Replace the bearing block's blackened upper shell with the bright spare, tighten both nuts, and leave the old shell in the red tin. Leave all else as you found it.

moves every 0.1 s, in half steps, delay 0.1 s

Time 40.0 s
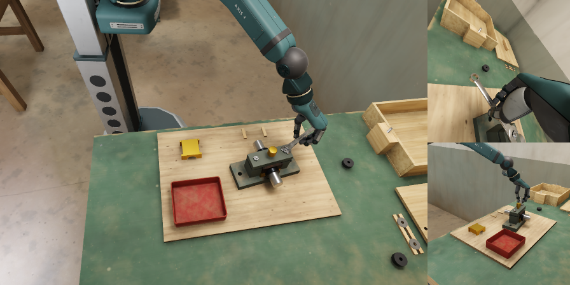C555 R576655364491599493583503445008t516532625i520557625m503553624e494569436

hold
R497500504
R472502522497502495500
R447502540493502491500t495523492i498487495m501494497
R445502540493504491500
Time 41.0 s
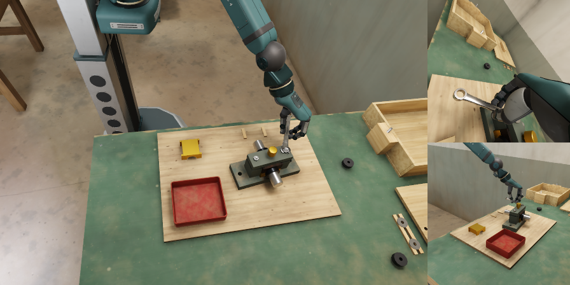C555 R568655369497599488582496443008t508532624i521552624m504558626e489556440

R498500500
R500498498t509522493m501485493
R502496498
R502496498500498500500
R502498500498498502500t509523493
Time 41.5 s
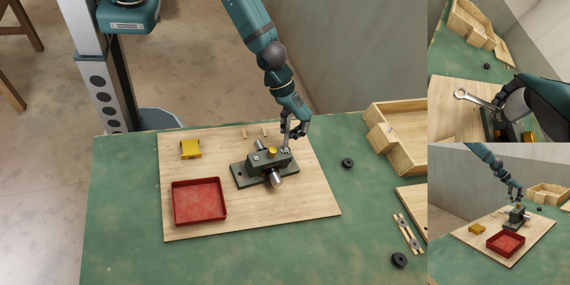C555 R568655369496599488582496443008t509532625i521553624m505558626e489556440

R500500502498496502500
R497500504
R497500504498496500500t509523492
R499500504496496499500
R499500504
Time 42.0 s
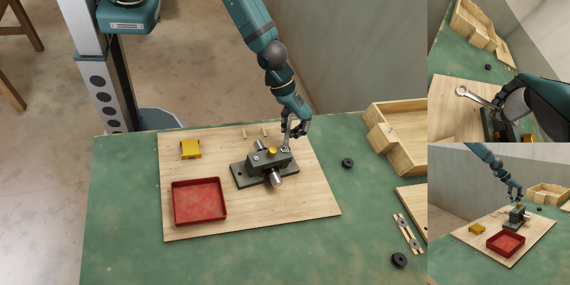C555 R568655370496599486584496446008t511532625i521553624m505557625e489556440

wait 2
Rt509523492
hold
R498498502
R497498506500500500500
R496498510
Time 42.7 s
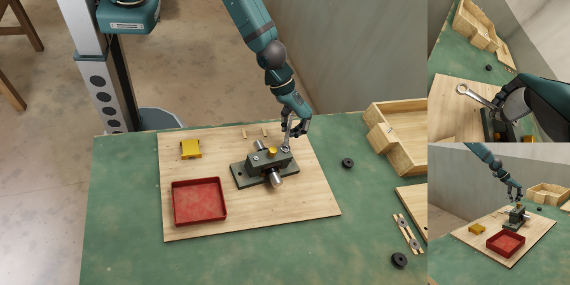C555 R569655371496599485585496447009t512532625i521554625m505557625e490556440

R498498510500498500500t510523492
R498498510
R498494510
R500484512t500523492i500487495m500493496
R500474514500498500500t496522492m500495497
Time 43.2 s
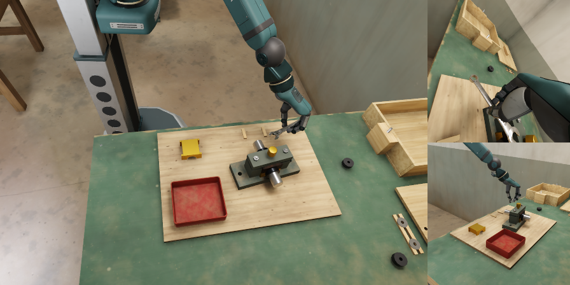C555 R568655373496599485585496448006t523533625i520556625m505551623e489554442

R496462510500500500500t494522492i499486494
R489452504500504498500
R473456502503512492500
R459470505504518487500
R450480506503522482500t495522492
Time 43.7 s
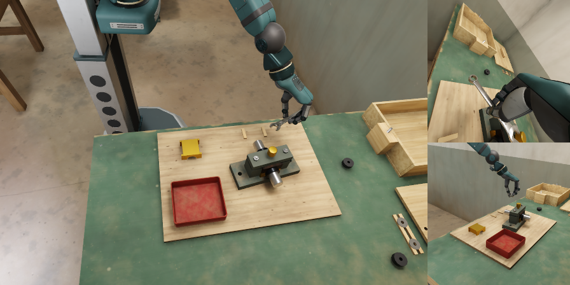C555 R566645375498599486584494446006t521533625i520556625m504552623e485547445

R449484504503522482500
R453488502503520484500
R461492502502516486500
R476494500501510492500
R490498500t495522492
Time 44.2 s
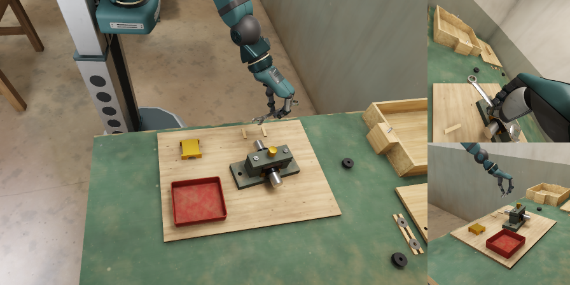C555 R555641377511599488571483431007t519533625i520556625m504553624e478538448

hold
hold
hold
B506500500
B518500500
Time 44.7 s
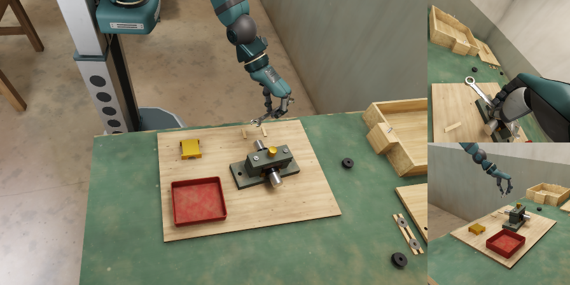C555 R553641377512599488570483430008t516533625i520556625m504555624e477538448

R502500500 B533500499
B546500499
B556500499
B561500499
Rt496522492i501487495 B562500499
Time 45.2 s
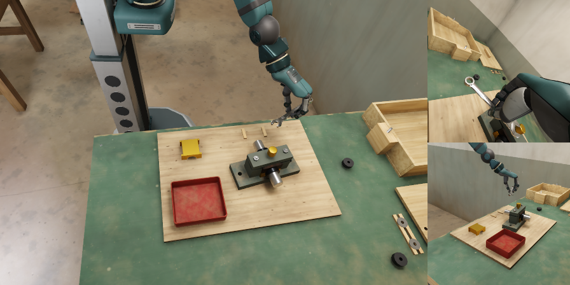C555 R571641377512599488570483430008t516533625i520556625m504555624e494537449

B559500499
B552500499
Rt498522492i499490496 B540500499
B525500500
Rt502523492m500489495 B511500500
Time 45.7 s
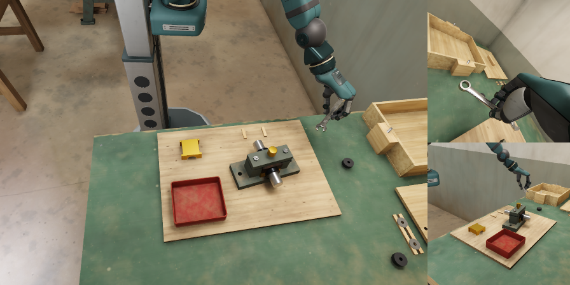C555 R599641378511599488569483430008t512532625i522554625m504556625e522538450

hold
R498498500500500498500
hold
Rt504523492
hold
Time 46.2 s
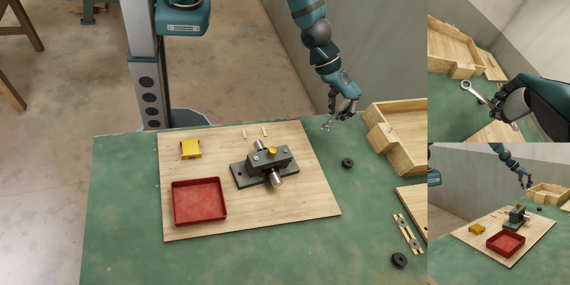C555 R601641377512598488569483430008t512532625i522555625m503556625e525538450

hold
R494498501498492510500
R487496504497482522500
R481494505495474532500
R477492504494468536500
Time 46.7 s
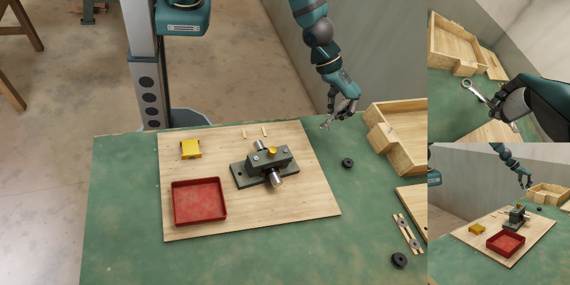C555 R600641378506599487574487434008t514532625i522555625m503556625e525537450

R475494504496464538500
R473494506496460540500
R471494506498458538500
R471492506498458536500
R471494506500456536500
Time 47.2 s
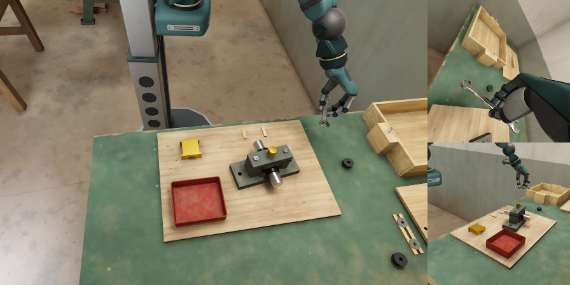C555 R592640379478596480592513462008t514532625i522555625m503556625e524537450

R471494506503456535500
R471496506503456533500
R469496505505454531500t504523492
R468494507508454530500
R468494507508454528500
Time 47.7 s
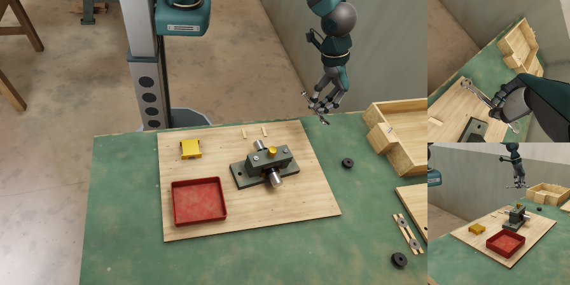C555 R584638380461587468591541500008t514532625i522555625m503556625e524538449

R469496505510452526500
R467500505512452526500
R467502505512452524500
R467506505515452521500i498489496
R467512505515452519500
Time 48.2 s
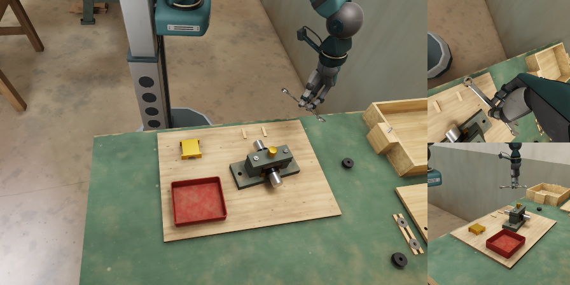C555 R575637381458580458571558540008t515532625i522555625m503555625e525539447

R467516505518454517500
R467518505520454515500
R465520505520454515500t501523492i499487495
R465522505522454512500
R467522505523456510500
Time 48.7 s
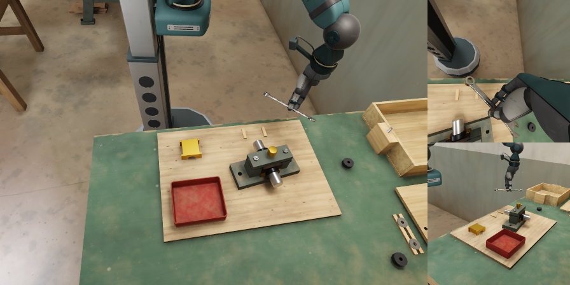C555 R567641382465581454537558573008t516533625i521556625m503555625e526543444

R467522505525458510500
R467520503527458508500
R467520503528458504500
R467520503528458502500
R467522503530460501500
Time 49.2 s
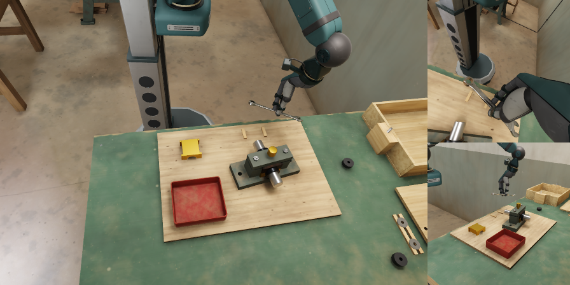C555 R558647383476589461501540591008t516532625i522556625m503555625e526547438

R469520501531462499500
R467522501533464497500
R467522501533464495500
R471534504529468494500
R477548503525476494500
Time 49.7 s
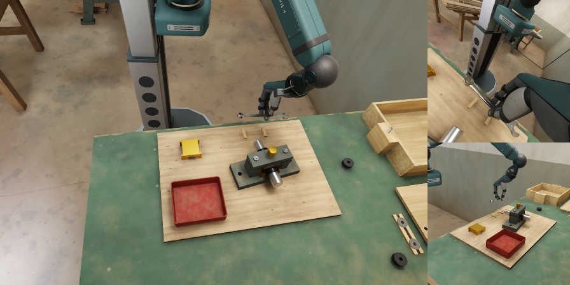C555 R550653384488598481468514594008t516532625i522556625m503555625e525554432

R488556502515486496500
R496554499
R500532500
R502512502500500500500t500523492
hold
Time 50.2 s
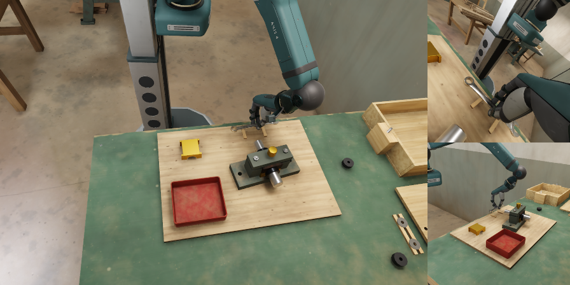C555 R547665385493599492458504591008t516532625i522556625m503555625e526563427

hold
R502518498500500500500
R502536498502500500500
R502540498
R502530500
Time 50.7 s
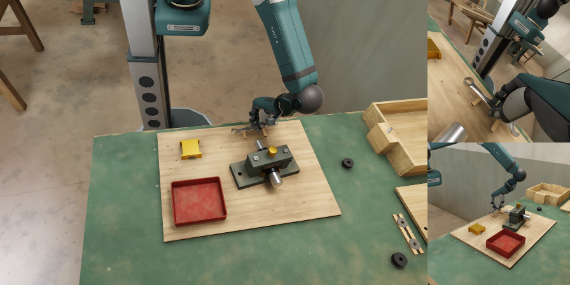C555 R547669385492599493458503590008t515532625i522556625m503555625e527566426

R500514500500500500500
hold
R500500500
hold
Rt500518494i499490496m501493496
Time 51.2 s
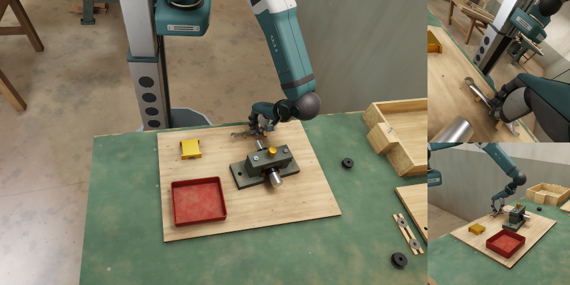C555 R547673385492599493457503590008t515532625i522556625m503555625e528569425

Rt500506499i499497499m501497499
Rt500499500i500501500m500501500
Rt500497500i500503500m500503500
Rt500496499i501505500m499505500
Rt500489499i500515500m500511500
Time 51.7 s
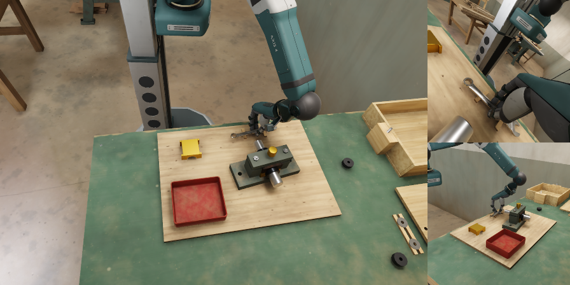C555 R547673385492599493457503590012t515530626i522557626m503556625e528569425

Rt500493499i500512500m500513500
Ri499508500m501510501
Rt500501500
Rm501501500
hold
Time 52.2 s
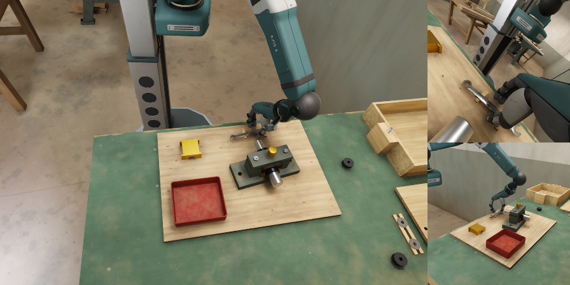C555 R547673385492599493457503590032t515523624i521570626m504570626e528569425

hold
R500474500
R500446500498502500500
R500438502488512502500
R499448506475526506500
R501464506467536507500
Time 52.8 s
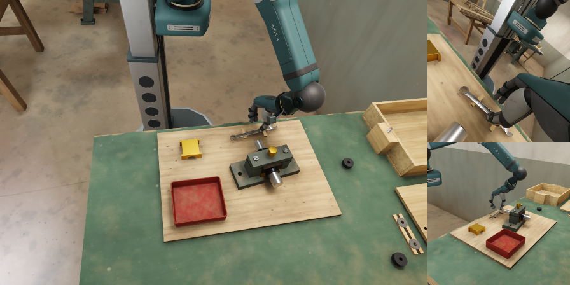C555 R547665385491599490460506592031t515524625i521570626m504570625e526563427

R501478506465540505500
R499486506465544503500
R499488504465546501500
R499488504466548499500
R499488504466548495500
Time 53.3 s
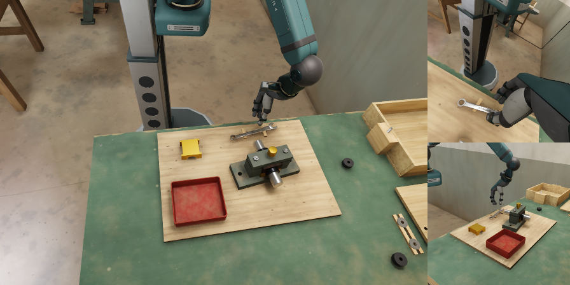C555 R547659385479592465494534594031t515524625i521570626m504570625e523549435

R500488502469548493500
R500488502471550491500
R500488500473552490500
R500486502474552486500
R498486502474552484500
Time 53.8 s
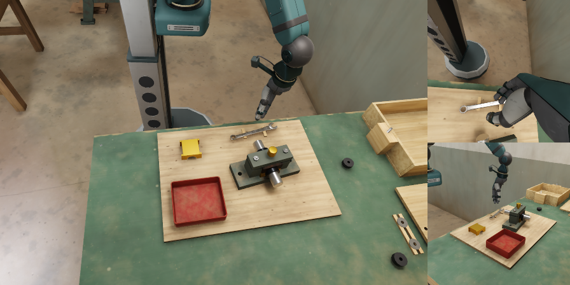C555 R547655385466582454536557574031t515524625i521570626m504570625e519539442

R500488500476552482500
R500490500479554480500
R500492500481554479500
R500496500483554477500
R500500500484556475500
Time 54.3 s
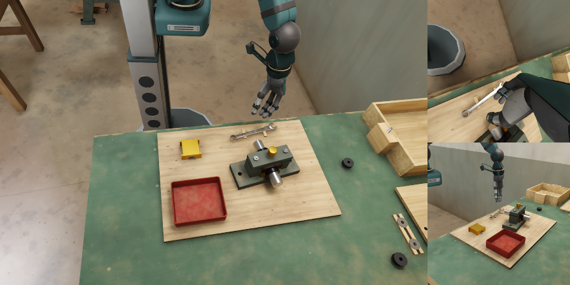C555 R546652386457579456573559535031t515524625i521570626m504570625e514532448

R500504500486556473500
R500508500488554472500
R500510500491554470500
R498508500491554468500
R496508499493554467500
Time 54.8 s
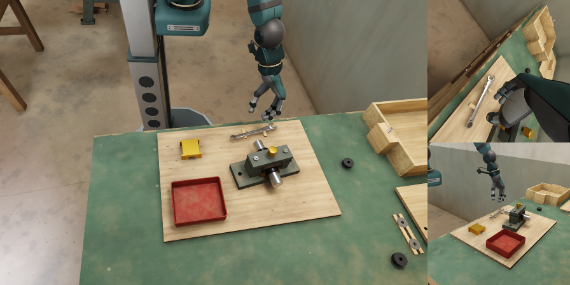C555 R546654386458585469591540488031t515524625i521570626m504570625e511530451

R496510499493552465500
R496510499495552465500
R496510499496550463500
R494510501496548461500
R492512501496548459500
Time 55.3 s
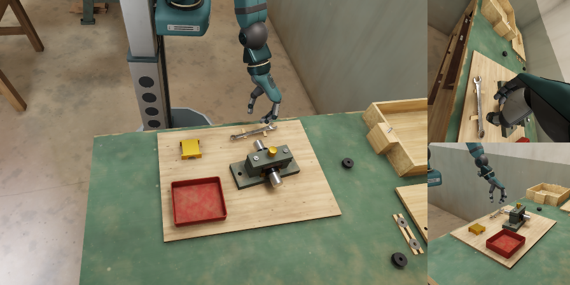C555 R546657386475595481582511444031t515524625i521570626m504570625e509529451

R494512501496546459500
R494512501496542459500
R494510501498534463500
R494508501499528469500
hold
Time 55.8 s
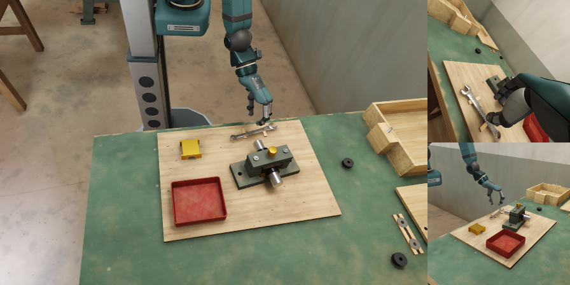C555 R545659386503598483554484417031t515524625i521570626m504570625e508531447

R498502500499506494500
hold
hold
R503510496505498505500
R505522495511498508500
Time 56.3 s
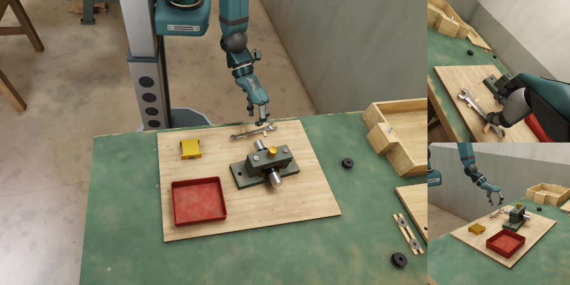C555 R545660386510598482546479414031t515524625i521570626m504570625e509532446

R507534491515500508500
R508538489517500509500
R508538489517500509500
R506534491515500508500
R503534494511500506500
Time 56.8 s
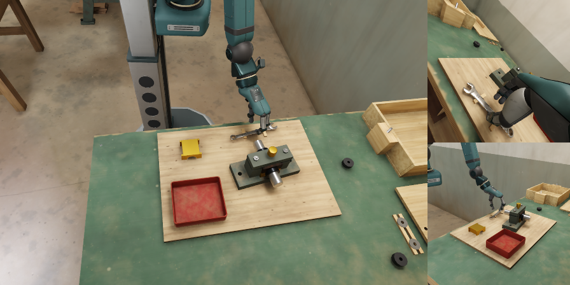C555 R547668384503600495548494412031t515524625i521570626m504570625e511536441

R503530496
R502518498
R500506500
hold
hold
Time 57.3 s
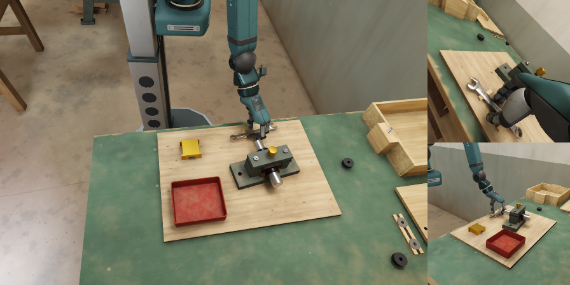C555 R547674384500600500548500412031t515524625i521570626m504570625e514540437

Rt500506500i500494500m500495500
hold
Rt500506500i500494500
Rt500505500i500494500m500495500
Rt500505500i500494500m500495500
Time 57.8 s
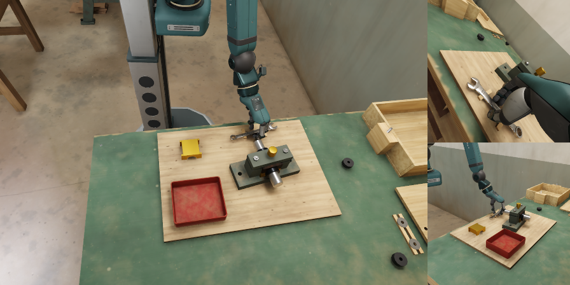C555 R547674384500600500548499412020t515530625i521564626m504565625e513540437

Rt500505500i500494500
Rt500505500i500493500m500495500
Rt500500499i500499499m500495500
Rt500500499m500495500
Rm500495500
